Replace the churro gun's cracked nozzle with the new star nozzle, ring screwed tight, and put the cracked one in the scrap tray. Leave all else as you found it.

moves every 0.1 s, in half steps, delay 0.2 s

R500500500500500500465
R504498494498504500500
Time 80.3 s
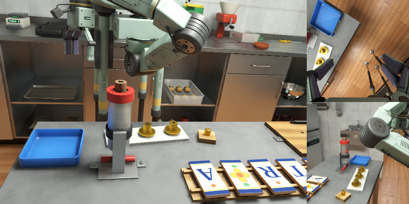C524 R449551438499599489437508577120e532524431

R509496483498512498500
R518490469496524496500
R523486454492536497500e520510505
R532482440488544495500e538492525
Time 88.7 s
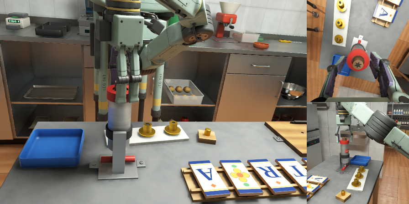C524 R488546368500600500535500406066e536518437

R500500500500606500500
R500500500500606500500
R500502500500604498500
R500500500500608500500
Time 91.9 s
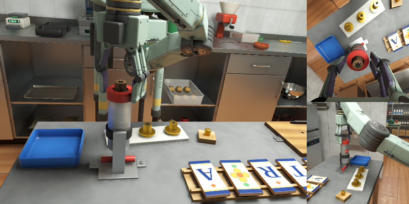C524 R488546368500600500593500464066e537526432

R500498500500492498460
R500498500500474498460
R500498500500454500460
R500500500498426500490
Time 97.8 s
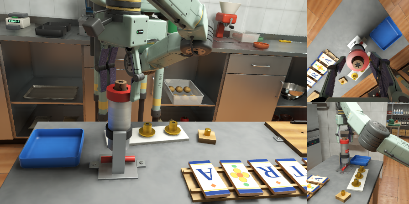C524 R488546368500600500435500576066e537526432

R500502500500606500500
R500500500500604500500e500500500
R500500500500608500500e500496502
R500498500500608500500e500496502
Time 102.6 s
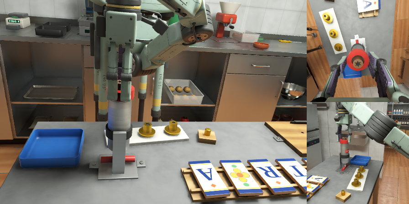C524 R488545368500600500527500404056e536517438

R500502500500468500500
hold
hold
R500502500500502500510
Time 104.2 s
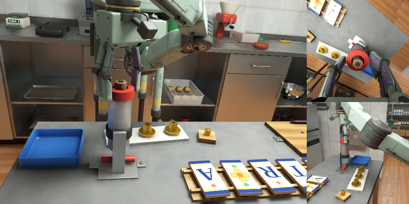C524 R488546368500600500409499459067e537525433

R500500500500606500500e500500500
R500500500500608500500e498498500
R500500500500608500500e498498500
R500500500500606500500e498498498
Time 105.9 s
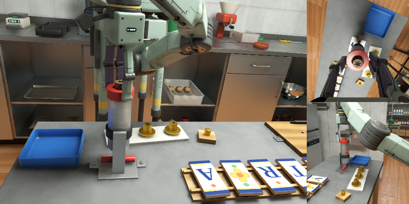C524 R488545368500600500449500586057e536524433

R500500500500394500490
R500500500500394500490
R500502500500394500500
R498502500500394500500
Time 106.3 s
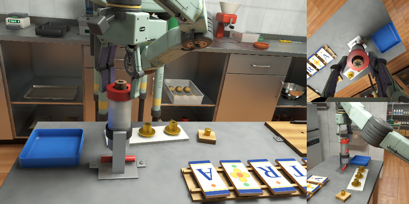C524 R488545368500600500405500531056e536520436

R498502500500392500500e498498502
R498502500500392500500
R498502500500394500500e500506496
R498502500500394500500
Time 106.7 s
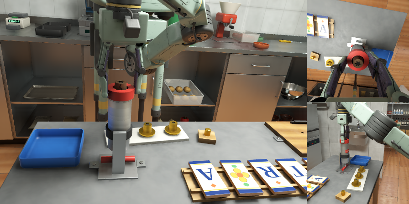C524 R488545368500600500416500445056e536517437

R498502500500392500500e502504498
R498502500500392500500e502504496
R498502500500392500500
R500502500500398500500e497488508
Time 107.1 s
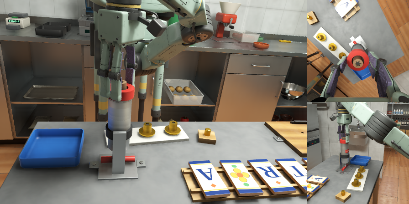C524 R488545368500600500481500402056e536518437

R500502500500416500500
R500502498500438502500e500500500
R500498498500466500500
R500496500
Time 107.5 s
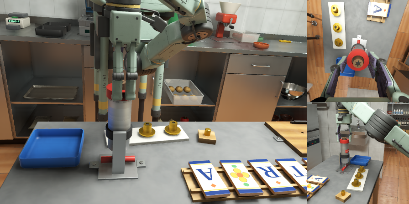C524 R488545368500600500538500408056e535516438

R498496500
hold
hold
hold
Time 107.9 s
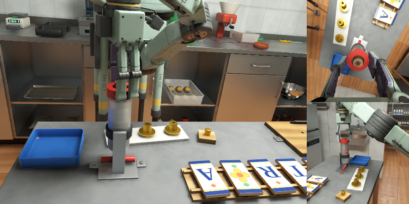C524 R488545368500600500547500412056e535516438

R500488500498504502500
R500476500494510502500e504502500
R502462502492520505500e504502502
R508458505492526503500e506498506
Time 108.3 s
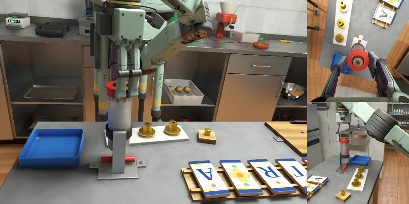C524 R488541368499600497542498409056e535516438

R521462511492532501500
R531472520494538500500
R542486527498542498500
R548498531500542496500
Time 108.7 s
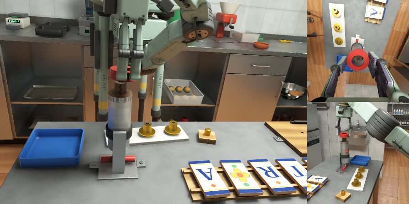C524 R493534371497600493517494402056e538515441

R550508531502542496500
R550516531502540496500
R550524529502540496500
R552534526502540496500
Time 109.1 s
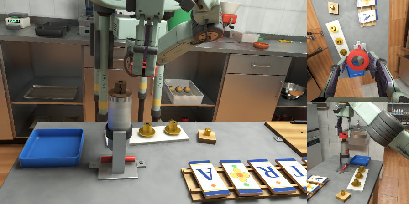C524 R502535377497600494490493401056e548518446

R552548522504542496500
R551560516504542496500e549552513
R547576509504538496500e545546519
R544592505504536498500e542536527
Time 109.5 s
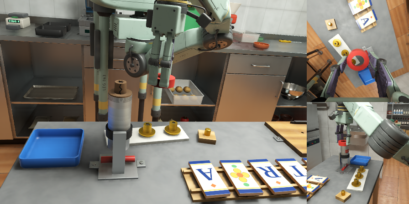C524 R515547382499600496456496410056e559527450

R538598499504530498500
R530600494504526498500e529536516
R523602490504522500500e521526513
R519598491502516500500
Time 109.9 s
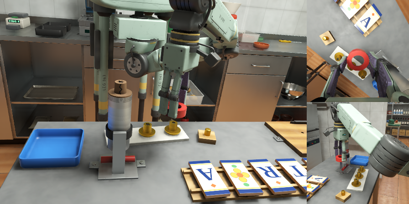C524 R521566382500600499439499421056e567535455

R514584493500510500500
R508570495500506500500
R504552498500504500500
R502538500
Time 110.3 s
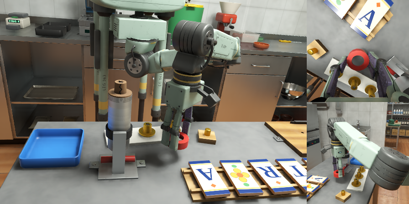C524 R525585381500600500432500426056e570542456

R500524500
R500518500
R500508500
hold
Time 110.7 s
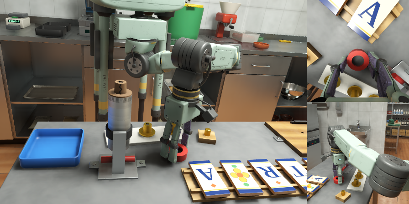C524 R525591381500600500432500427056e572545456

hold
hold
hold
R500500500500500500513
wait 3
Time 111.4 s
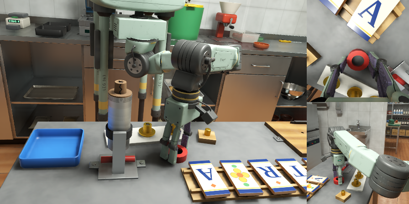C524 R525591381500600500432500427062e572545456

hold
hold
R500492500
R500478500
R498458502
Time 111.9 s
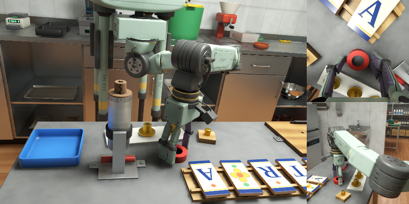C524 R525591381500600500432500427069e572545456

R496436506498502500500
R491420515496508500500
R484408529492514499500
R473408538488520499500
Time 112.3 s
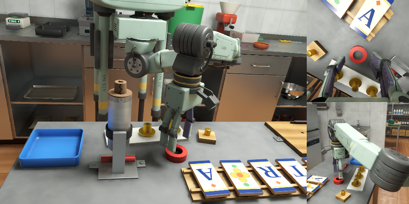C524 R523575383500600498429498430069e570539458

R463408543484528499500e502470526
R454414533480534499500e497476516
R451424515480534497500e490478503
R448432500480536495500
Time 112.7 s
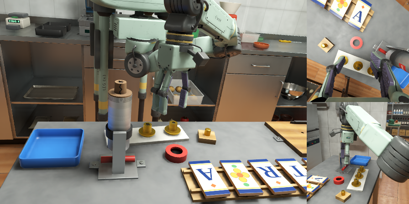C524 R515556391499599484415491447069e570532463

R447440488477536494500
R446444480477536492500
R446448472477534490500
R443452466477534490500
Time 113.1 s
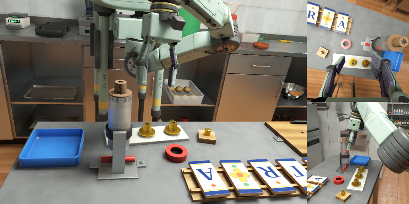C524 R504543387498595469404490474069e566527460

R445458462477534490500
R451468457477530488500
R455484455479526487500
R465506456485520491500
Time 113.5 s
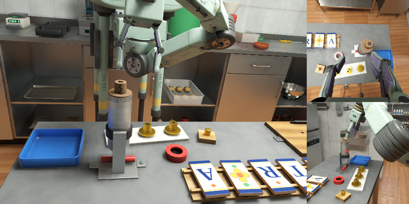C524 R494535380498590456400495495069e559523454

R479526461492512497500
R490534469496506498500
R497528480
R499518490
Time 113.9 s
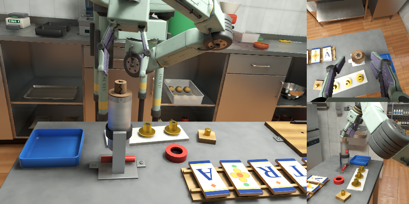C524 R488540371497586450400500506069e557524450

hold
hold
R500500500
hold
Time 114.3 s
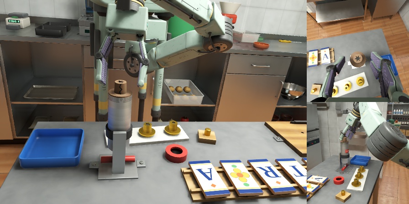C524 R488541370497586449400500506069e557525449

hold
R500500500500500500460
R500500500500500500460
R500500500500500500460
R500500500500500500460
R500500500500500500460
hold
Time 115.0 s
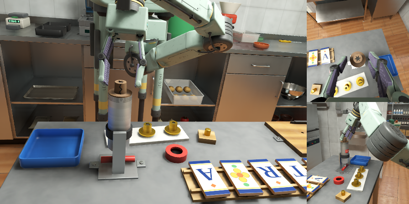C524 R488541370497586449400500506050e557525449

hold
hold
hold
hold
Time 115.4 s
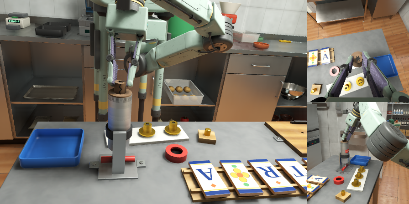C524 R488541370497586449400500506024e557525449

R500500500500500500493
hold
R500492500
R500478500500500500504e493504490
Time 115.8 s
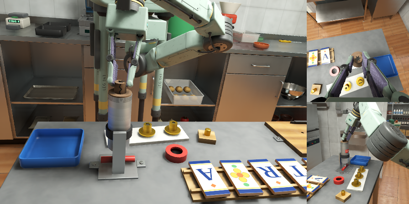C524 R488541370497586449400500506023e557525449

R492466503500502500500e486510477
R476464506500504500500e478504473
R457478509500508500500e474496478
R437504514500514500500e476500478
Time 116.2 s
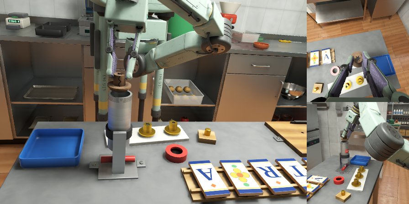C524 R486535371496586450400500508023e554526445

R425532517500518500500
R421556518500518500500
R425570517500518500500
R429578517500518502500
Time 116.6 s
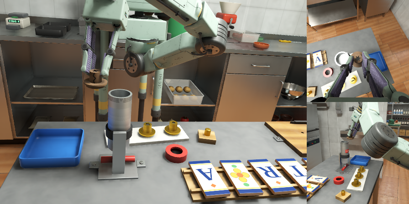C524 R471541374491586450402500519023e550528440

R435584517500516502500
R441590514500514502500
R449592514500512500500e492542472
R459594511500510500500
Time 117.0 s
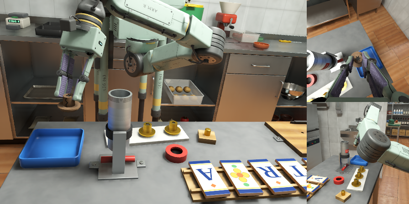C524 R455562378484586452405500532023e547534434

R472590508
R486578503
R498560500500502502500
R500548500
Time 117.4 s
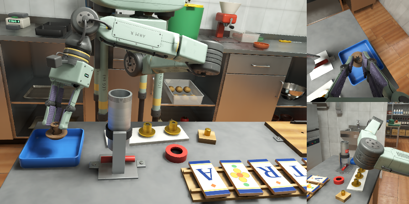C524 R450578379482586452406500535023e547542430

R502532500
R500520502
R500512500
R500506500
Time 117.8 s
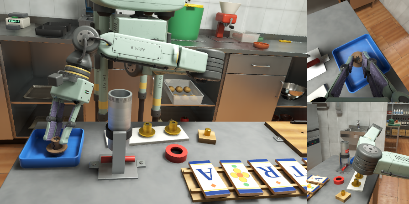C524 R450586379481586452407500536023e548547430

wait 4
R500500500500500500500
hold
hold
hold
R500500500500500500527
hold
hold
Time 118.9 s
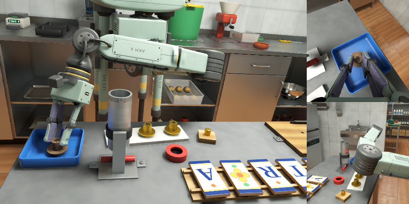C524 R450586379481586452407500536023e548547430

hold
hold
hold
R500496500
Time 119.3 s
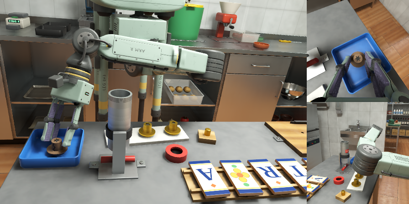C524 R450586379481586452407500536048e548547430

R500486500
R502470500
R506450506502498500500
R521442517502494500500
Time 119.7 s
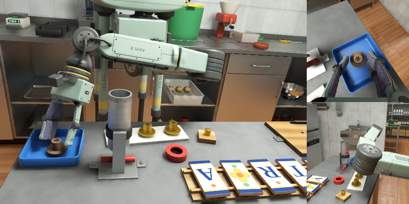C524 R450584379481586452407500536050e548545430

R547452539502490498500
R568474553502484498500
R578492561502480500500
R582504560502480500500
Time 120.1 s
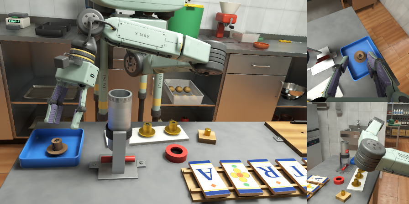C524 R459573387486586452404500529050e554540437

R588508556502480500500e563514564
R592508552504478500500e561520566
R593508546504478500500
R593506540502478498500
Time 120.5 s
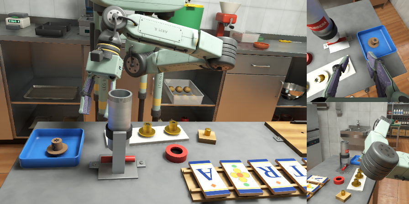C524 R478574399492587451401499514050e567542451

R591504534502478498500
R580504526502480500500
R568504519500482500500
R553502514500486498500
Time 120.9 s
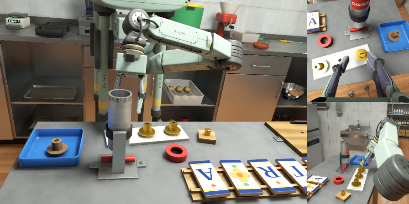C524 R494575406499587451400499500050e577546467

R535500510500490498500
R522500504
hold
R502500500
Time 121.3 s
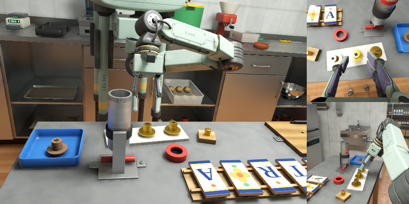C524 R504575409504587451400500491050e581548475

hold
hold
hold
R500512496
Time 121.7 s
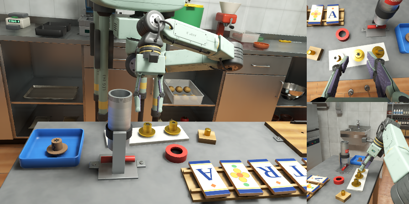C524 R505575409504587451400500491050e581548475

R497524492500498500500
R497534486
R499538482
R501532484e499520490
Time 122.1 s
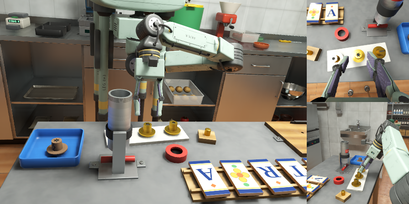C524 R505581407505587451400500490050e581549474

R501522490e502518494
R502510494
hold
R500500500
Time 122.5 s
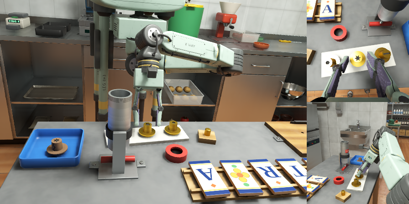C524 R505585405505587451400500490050e581553473

hold
hold
hold
R500500500500500500468
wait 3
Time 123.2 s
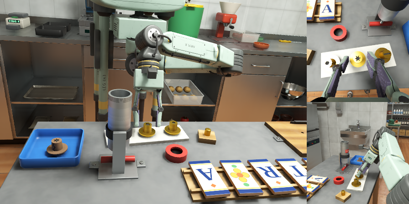C524 R505585405505587451400500490046e581553473

hold
hold
hold
hold
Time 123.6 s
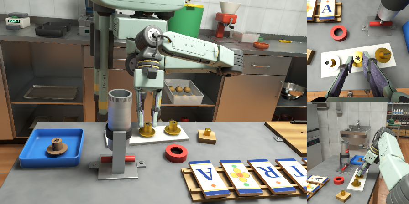C524 R505585405505587451400500490024e581553473

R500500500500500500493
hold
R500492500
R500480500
